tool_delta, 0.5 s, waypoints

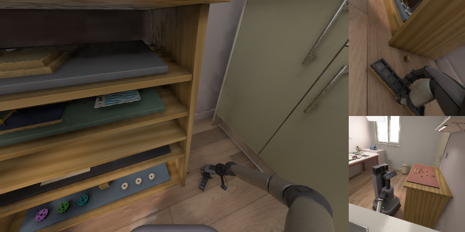R 202 781 344, 0 100 0, -84 0 55, 27, tips 12 19 104, 20 59 105, 5 59 105, -8 36 47. Base. Head 0 40. Camera 808, 0 64 76, 100 0 0

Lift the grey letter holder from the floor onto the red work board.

R500500459500500500485t501509498i500496499m500496499r500500500 E500500
